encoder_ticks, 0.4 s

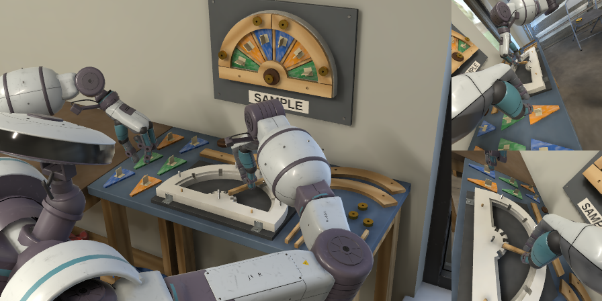R joints 117 16 -70 92 78 -75 -2, 745 176 900, 3 -9 -100, 29 96 -8, 0, tips 21 44 153, 24 70 155, 9 56 80. L joints 97 99 -54 119 123 -59 -40, 558 433 936, 6 -8 -100, -57 82 -10, 4, tips 21 -41 153, 24 -76 155, 9 -54 93. Torso joints 266. Camera -110 -924 1755, 51 72 -48, 80 -60 -5
3379,2234,1251,3097,2940,1198,2028,0,21,44,153,24,70,155,9,56,80,3150,3172,1437,3402,3444,1381,1591,4,21,-41,153,24,-76,155,9,-54,93,266

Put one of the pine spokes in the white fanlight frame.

3377,2232,1250,3093,2943,1195,2027,0,22,52,151,25,63,153,9,56,80,3150,3172,1437,3402,3444,1381,1591,4,21,-40,154,23,-76,155,9,-54,93,266
